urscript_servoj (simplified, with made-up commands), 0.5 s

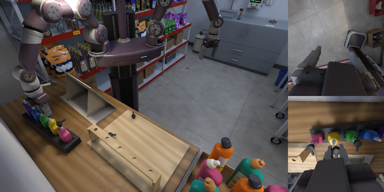R joints 53 27 46 72 0 35 -4, 311 -522 194, 0 0 -100, -75 -66 0, 24. L joints 60 16 25 104 0 35 -60, 239 498 295, 0 0 -100, 0 -100 0, 94. Torso joints 905. Base. Camera 1009 -269 762, -72 29 -64, 37 93 1
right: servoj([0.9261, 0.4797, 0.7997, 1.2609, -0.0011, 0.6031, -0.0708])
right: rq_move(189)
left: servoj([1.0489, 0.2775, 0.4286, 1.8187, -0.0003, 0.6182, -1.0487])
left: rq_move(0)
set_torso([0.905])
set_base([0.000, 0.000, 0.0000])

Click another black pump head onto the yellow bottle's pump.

right: servoj([0.9057, 0.5161, 0.8035, 1.2405, -0.0039, 0.5847, -0.0757])
right: rq_move(255)
